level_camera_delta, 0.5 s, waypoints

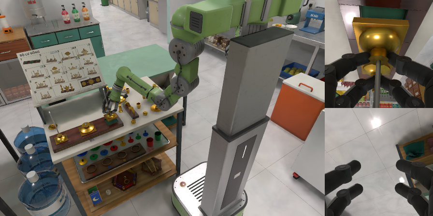R 488 667 1460, -3 97 24, -99 0 -13, 45, tips 18 -31 147, 18 31 147, -18 30 147, -18 -31 147. L -353 799 1015, -46 83 -31, 56 1 -83, 17, tips 19 16 145, 18 -17 145, -18 -5 146, -18 4 146. Base. Camera 901, -2 61 79, 100 3 0

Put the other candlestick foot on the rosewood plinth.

R499500501500500500501t500500500i500500500m500500500r500500500 L501514499500500500485t500470483i500541474m500541467r500459466 B500500500
